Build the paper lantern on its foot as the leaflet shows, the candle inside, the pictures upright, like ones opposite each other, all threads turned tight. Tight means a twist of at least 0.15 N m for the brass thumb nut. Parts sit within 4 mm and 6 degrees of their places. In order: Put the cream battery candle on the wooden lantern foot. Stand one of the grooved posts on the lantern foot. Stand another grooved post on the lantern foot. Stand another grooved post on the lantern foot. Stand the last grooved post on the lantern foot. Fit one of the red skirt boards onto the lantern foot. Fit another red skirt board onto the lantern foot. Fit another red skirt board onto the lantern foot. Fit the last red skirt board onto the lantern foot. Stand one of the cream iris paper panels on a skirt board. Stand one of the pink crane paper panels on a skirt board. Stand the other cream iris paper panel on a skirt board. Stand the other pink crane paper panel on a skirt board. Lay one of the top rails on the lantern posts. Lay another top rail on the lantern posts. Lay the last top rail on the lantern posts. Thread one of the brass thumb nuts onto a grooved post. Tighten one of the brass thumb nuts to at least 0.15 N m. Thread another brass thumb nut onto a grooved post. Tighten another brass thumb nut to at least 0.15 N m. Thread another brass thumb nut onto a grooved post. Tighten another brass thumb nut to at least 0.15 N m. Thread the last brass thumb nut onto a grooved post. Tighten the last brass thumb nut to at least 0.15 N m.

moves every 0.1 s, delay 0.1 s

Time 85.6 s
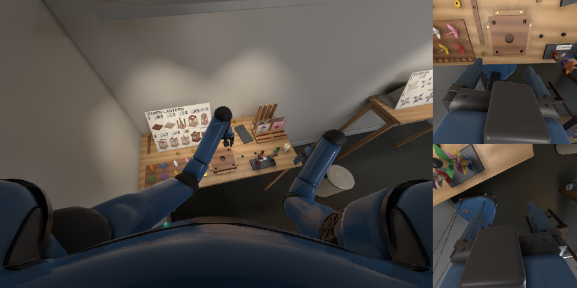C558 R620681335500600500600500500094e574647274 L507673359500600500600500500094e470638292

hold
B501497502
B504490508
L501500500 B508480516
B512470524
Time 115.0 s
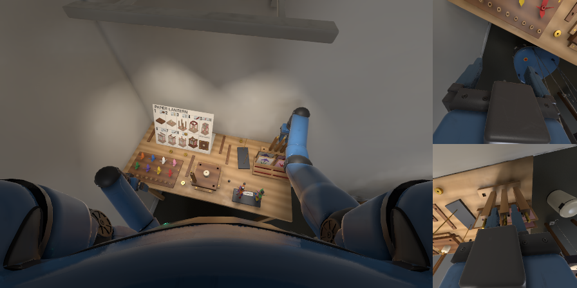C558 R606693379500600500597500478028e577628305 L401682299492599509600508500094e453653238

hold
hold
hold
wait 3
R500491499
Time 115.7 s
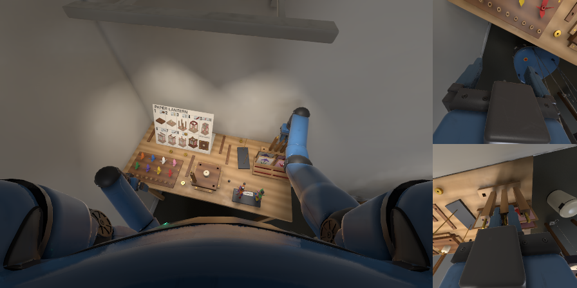C558 R606693379500600500597500478017e577628305 L401682299492599509600508500094e453653238

R500481499
R500470500
R499461500
R498452499
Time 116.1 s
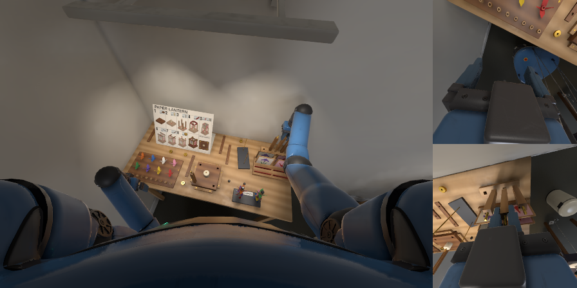C558 R606683379500600500597500478017e577628305 L401682299492599508600508500094e453653238

R497448498501500500500
R495454494504500499500
R493463489507500497500
R491473483511500495500
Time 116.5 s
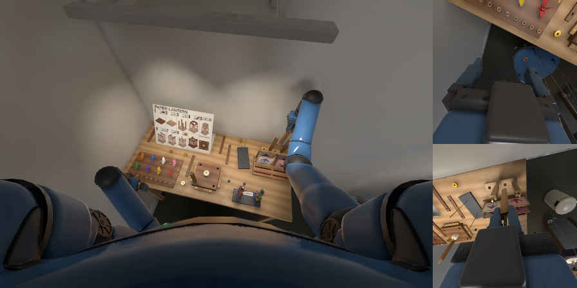C558 R604662377502600505597500478017e575631303 L401682299492599508600508500094e453653237

R489479477515500494500
R488476474517500494500
R486471475518500494500
R478473476516500496500
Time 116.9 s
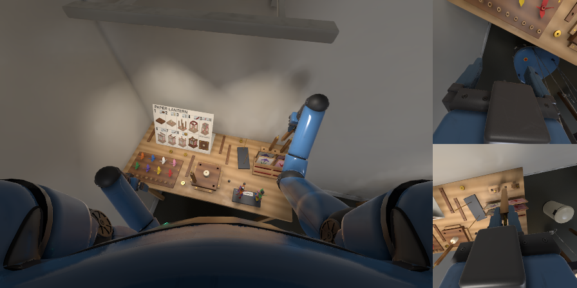C558 R599651368511595528597496477017e569642288 L401682299492599508600508500094e453653238

R468481477512499498500
R457494480509499501500
R450507483506499503500
R447514486502499505500
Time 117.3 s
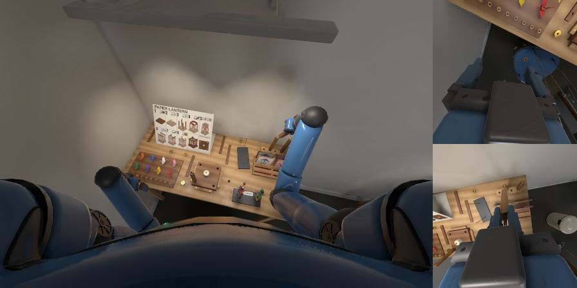C558 R584645358512589545597498477017e560649274 L401682299492599508600508500094e453653238

R446517489498498507500
R446518491496498507500
R446518493495498507500
R445518495494499507500
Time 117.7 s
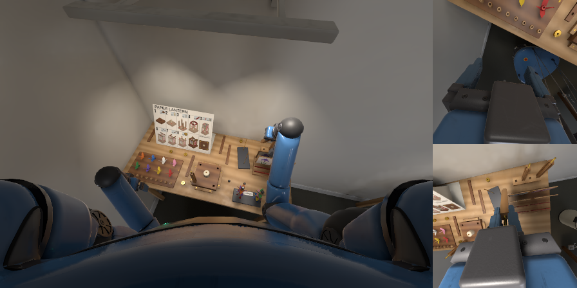C558 R560652353503591542598506479017e554651268 L401682299492599509600508500094e453653238

R445517496493499506500
R445516496493499505500
R444516498492499505500
R445516499491499504500
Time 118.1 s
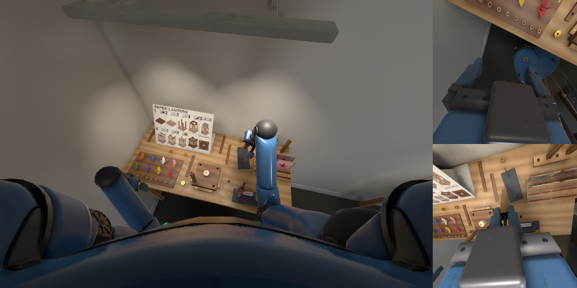C558 R536660351495594533597512480017e549651269 L401682299492599508600508500094e453653238

R445515500491499502500
R445515501491499501500
R446514501491500500500
R446514502491500499500
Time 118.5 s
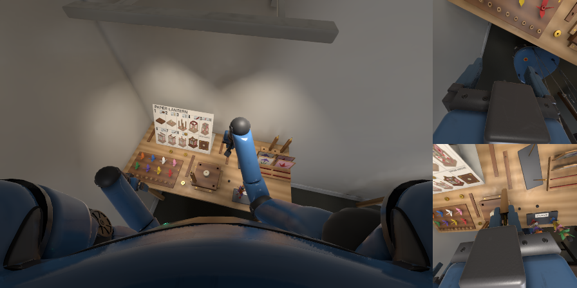C558 R512667351493598519597511479017e540648276 L401682299492599508600508500094e453653238

R446513504490500498500
R447513505489500496500
R449513505490500495500
R452515500494500497500
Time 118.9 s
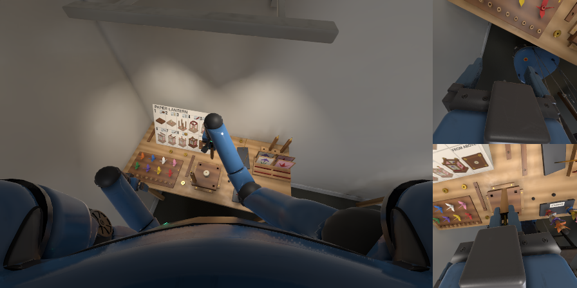C558 R489673353499600503597502478017e527639288 L401682299492599509600508500094e453653238

R457517495
R472519494
R488517497
R497513499
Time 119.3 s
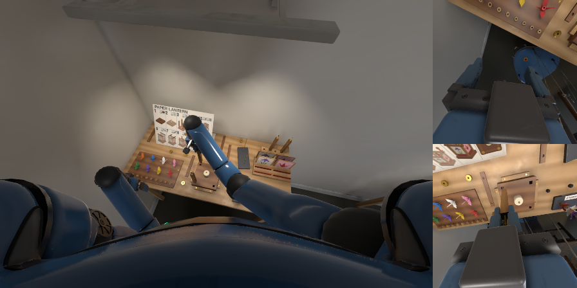C558 R474681351501600500597499478017e521636289 L401682299493599508600507500094e453653238

R500509500
R500505501
R500502500
hold
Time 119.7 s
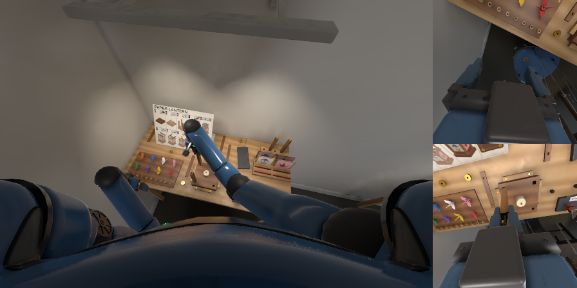C558 R473684351500600500597500478017e521637288 L401682299492599508600508500094e453653237

R500500500
R500500500
hold
hold
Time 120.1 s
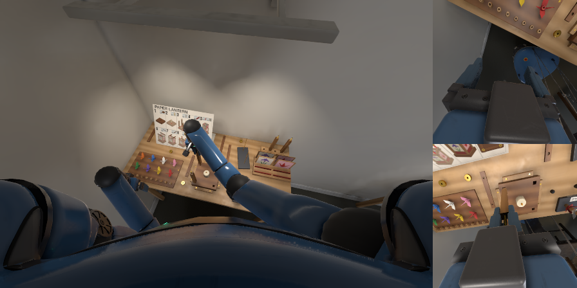C558 R473684351500600500597500478017e521637288 L401682299492599509600508500094e453653238

R499501501
R499504501
R499505500
R500506500
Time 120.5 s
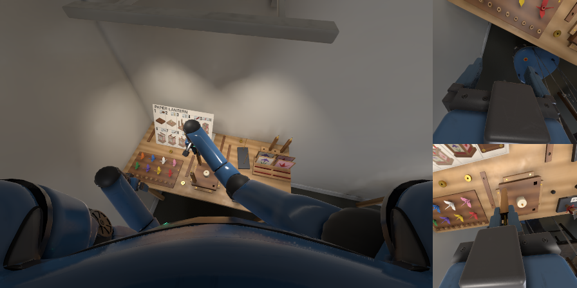C558 R473686352500600500597500478017e521636288 L401682299492599509600508500094e453653238

R500508500
R500509500
R500510500
R500511500
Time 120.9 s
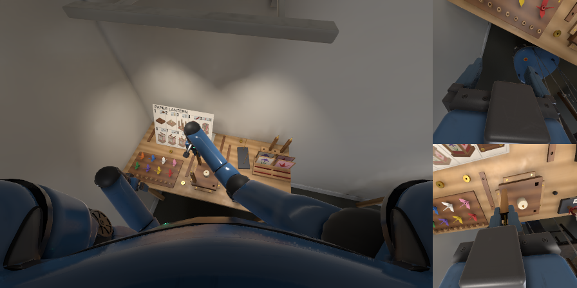C558 R473690352500600500597500478017e521637288 L401682299492599509600508500094e453653238

R500509500
R500506500500500500511
R500503500
hold
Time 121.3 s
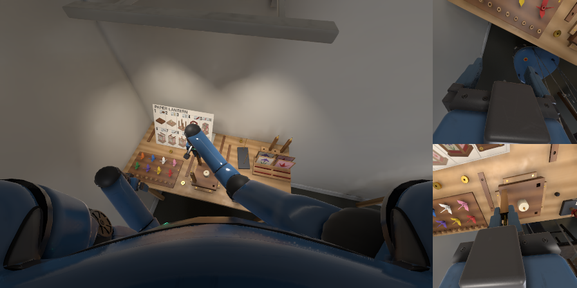C558 R472693352500600500597500478024e521637289 L401682299492599509600508500094e453653238

hold
hold
hold
R500488499
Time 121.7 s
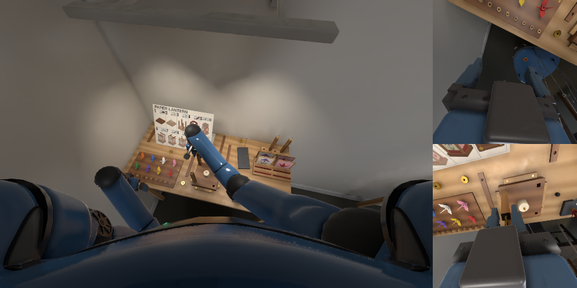C558 R473693352500600500597500478028e521637288 L401682299492599508600508500094e453653238

R501475499
R502462500
R508457502
R525468505
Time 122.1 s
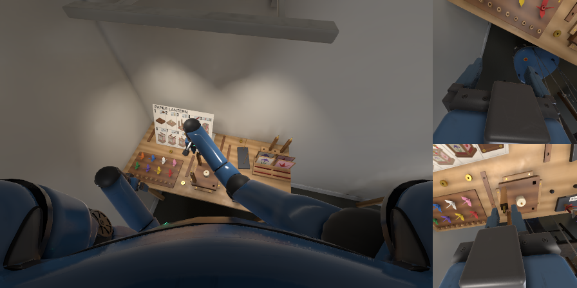C558 R474678352500600500597500478028e521636289 L401682299492599509600508500094e453653238

R544485508500500500500
R553495509501500501500
R555498509502500501500
R555500509503500501500
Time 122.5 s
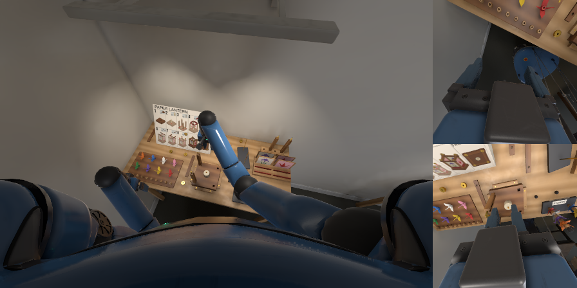C558 R495674356498600502597502478028e531641287 L401682299493599509600507500094e453653238

R554500510504500501500
R553500510503500500500
R553500509502500499500
R554500509502500499500
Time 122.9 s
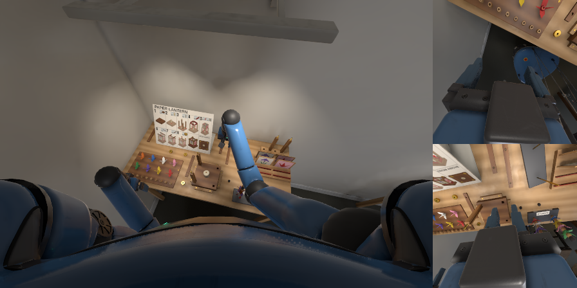C558 R519674360497600507597504478028e542645285 L401682299493599509600507500094e453653238

R554499510
R554500510501500498500
R554500510500500498500
R554500509499500498500
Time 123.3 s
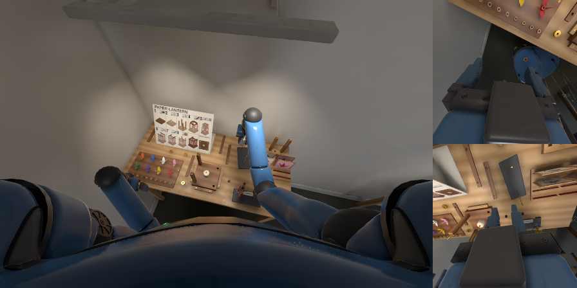C558 R543674364498600508598503478028e550645286 L401682299492599509600508500094e453653238

R554499510498500498500
R554499510498500499500
R553499509497500499500
R553499509496500499500
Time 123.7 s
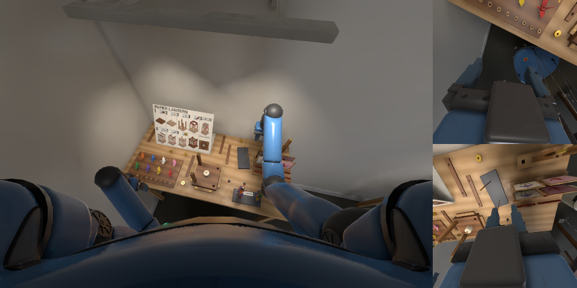C558 R567674369500600504598501479028e559642291 L401682299493599509600507500094e453653238

R553499510496500500500
R554499510
R554499509
R553500509
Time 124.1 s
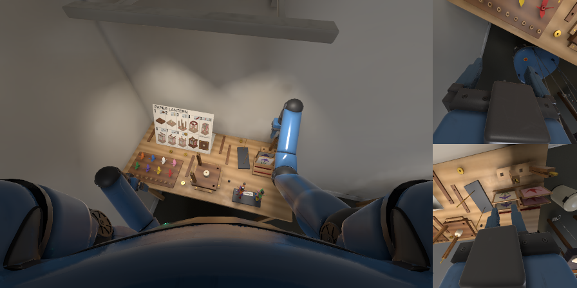C558 R591673373499600500598501479028e569636298 L401682299493599509600507500094e453653237

R552500509
R549501509
R543505508
R528510505
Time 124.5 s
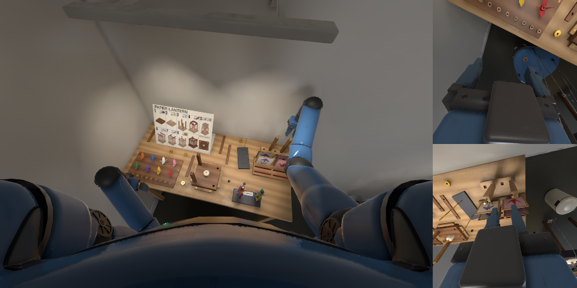C558 R612675377499600500598501479028e580627304 L401682299492599509600508500094e453653238

R512513502
R502512501
R499507501
R499503500
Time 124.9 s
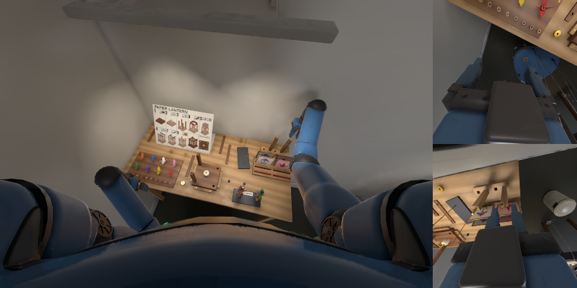C558 R616680377500600501598501479028e582626305 L401682299492599509600508500094e453653238

R500502500
R500501500
hold
hold
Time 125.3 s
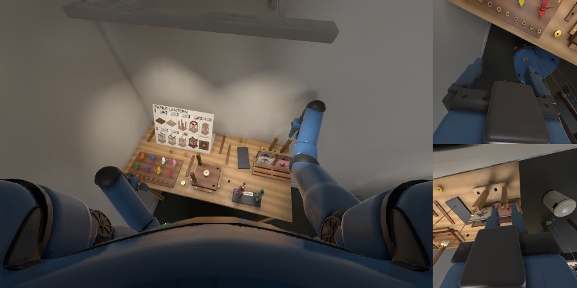C558 R616680377500600501598500478028e581626305 L401682299492599509600508500094e453653238

hold
R499509499499500500500
R499519498
R500523498499501500500
R500523499
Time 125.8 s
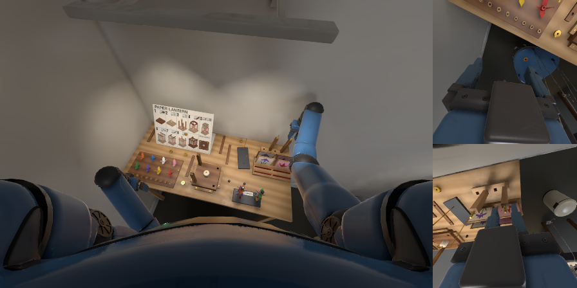C558 R615686377500600500598500478028e582626305 L401682299492599509600508500094e453653238

R500518500
R500512500
R500506500
hold
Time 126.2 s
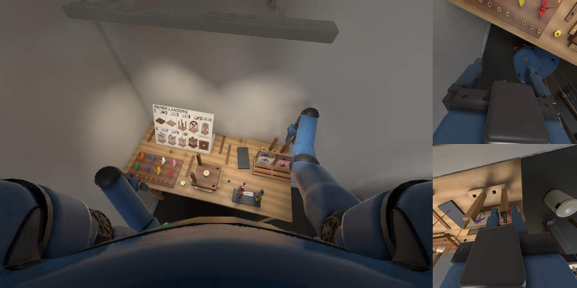C558 R615693377500600499597500478028e582626305 L401682299492599509600508500094e453653238

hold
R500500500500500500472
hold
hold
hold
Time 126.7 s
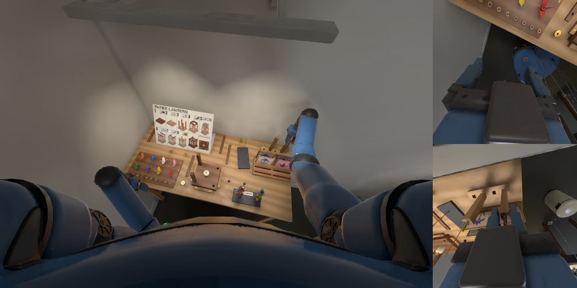C558 R615693377500600499597500478018e582626305 L401682299492599509600508500094e453653238

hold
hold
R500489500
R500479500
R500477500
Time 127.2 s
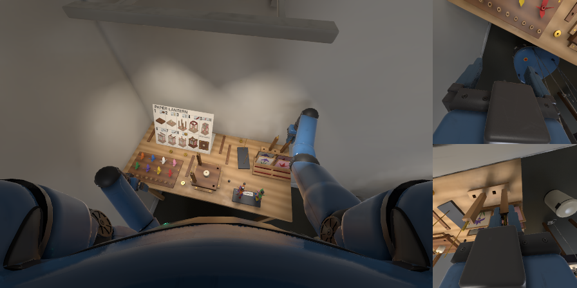C558 R615690377500600499597500478017e581626305 L401682299492599508600508500094e453653237

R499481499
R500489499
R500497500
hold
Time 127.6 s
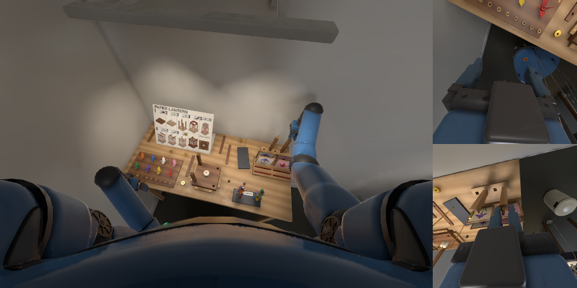C558 R616684377500600499597500478007e582626305 L401682299492599509600508500094e453653238

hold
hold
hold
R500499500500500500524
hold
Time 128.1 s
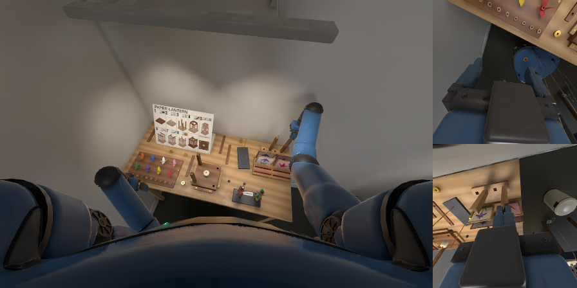C558 R615684377500600499597500478004e582626305 L401682299492599509600508500094e453653238

hold
hold
hold
R500500499
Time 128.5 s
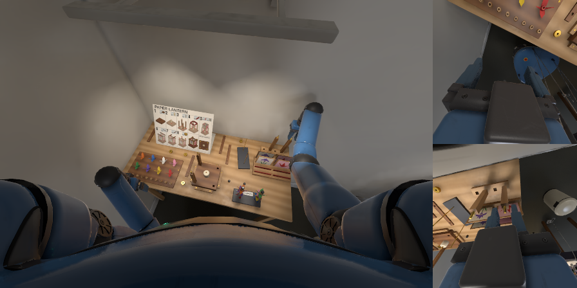C558 R615684377500600499597500478028e582626305 L401682299492599509600508500094e453653238

R500501499
R500507500
R500513500
R500516500501500500500
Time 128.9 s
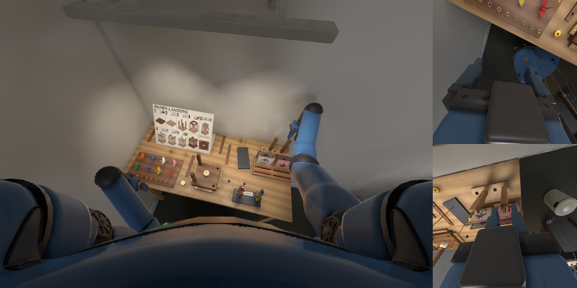C558 R616686377500600499597500478028e582626305 L401682299492599509600508500094e453653238

R500516500
R500513500
R500510500
hold
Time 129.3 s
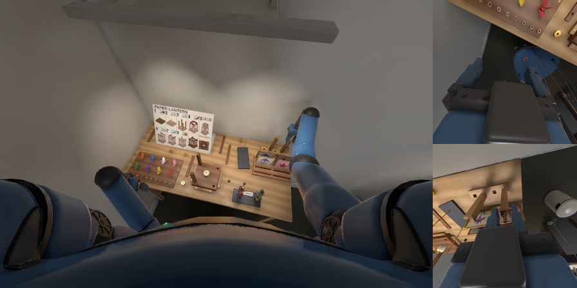C558 R615692377500600500597500478028e582626305 L401682299492599509600508500094e453653238

hold
R499500500500500500472
hold
hold
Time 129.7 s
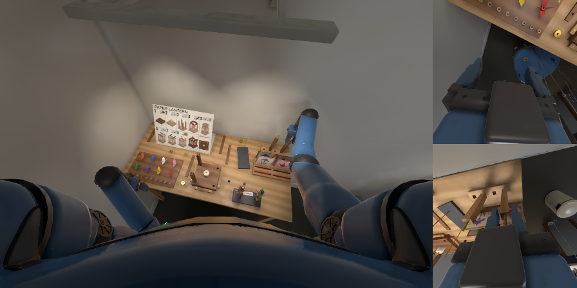C558 R615693377500600500597500478028e582626305 L401682299492599509600508500094e453653238

hold
hold
hold
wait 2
R500494500
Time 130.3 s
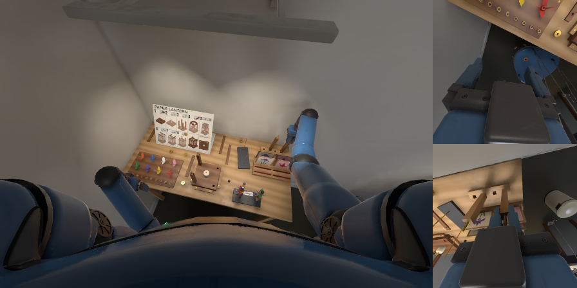C558 R615693377500600500597500478017e582626305 L401682299492599509600508500094e453653238

R500489500
R500487500
R500486499
R500484499
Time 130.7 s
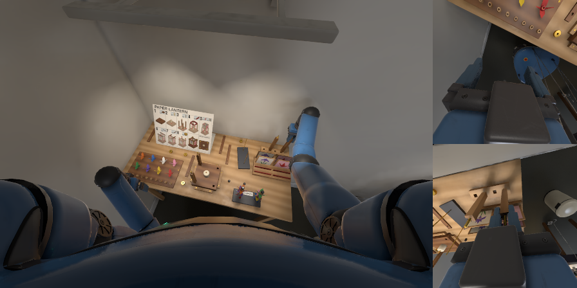C558 R615689377500600500597500478017e581627305 L401682299492599509600508500094e453653238

R500484500
R500490500
hold
hold
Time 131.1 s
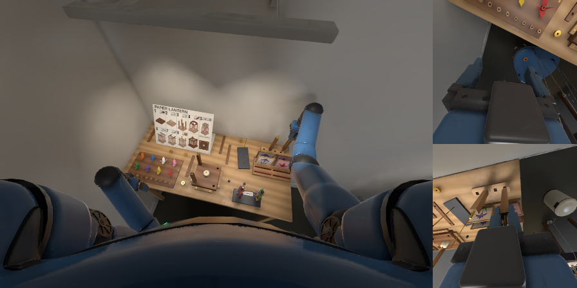C558 R615684377500600500597500478017e581627305 L401682299492599509600508500094e453653238

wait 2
R500497500 L500497500
R500490500e500492499 L500491500e500491500
R500483500e500483499 L500483500e500482500
R500479500e500479499 L500479499e500478500
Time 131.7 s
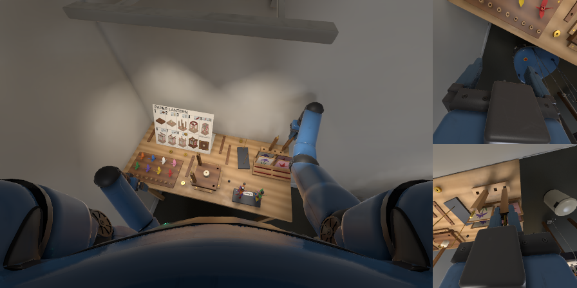C558 R615683377500600500597500478017e581625305 L401681299492599509600508500094e453652238

R500481499e500481499 L500481499e501479499
R500487499e500486499 L500488499e501485499
L500496500
hold
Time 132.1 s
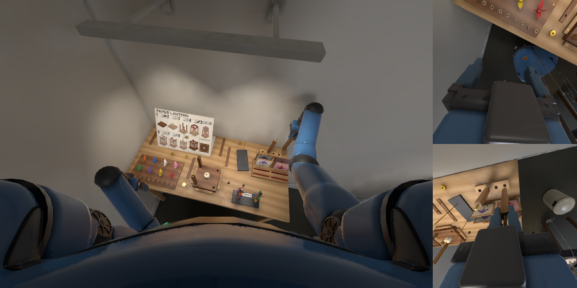C558 R615684377500600500597500478017e581627305 L401682299493599509600507500094e453653238

hold
hold
hold
R491494495501503500500
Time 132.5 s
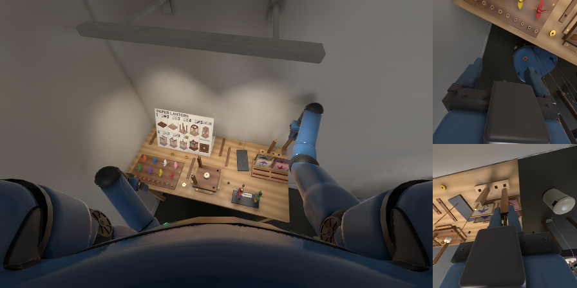C558 R615684377500600500597500478017e581627304 L401682299492599508600508500094e453653237

R481488490501507500500
R471483485500511500500
R464479481500514500500
R460479477502514499500
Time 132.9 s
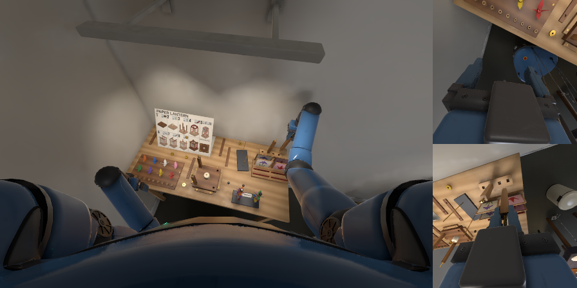C558 R606678372500600501594500466017e574635298 L401682299492599508600508500094e453653238

R460482474504514499500
R461489471506514500500
R461497469508514500500
R459500469508514501500
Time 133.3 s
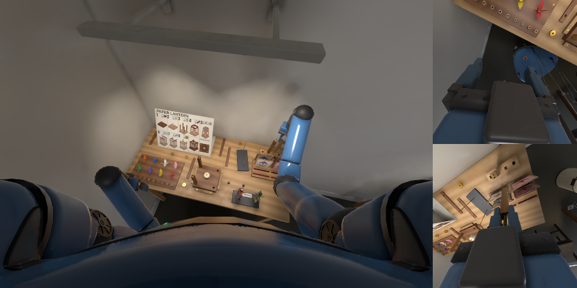C558 R589672360502600509584503446017e564646282 L401682299492599508600508500094e453653237

R457501469506516502500
R455501470505517503500
R454502472504517504500
R455505475501517506500
